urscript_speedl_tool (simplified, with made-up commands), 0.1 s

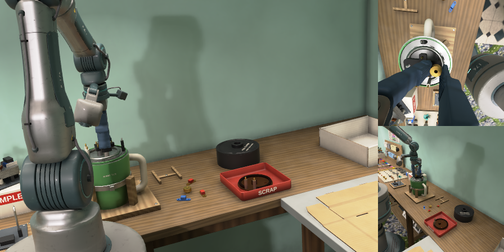R -289 464 1331, 1 100 -1, 13 -1 -99, 22. Camera 681, -3 31 95, 100 10 0

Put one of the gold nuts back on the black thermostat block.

speedl(in_tool([-0.021, -0.010, 0.000, 0.05, 0.03, 1.50]), a=5)
rq_move(255)
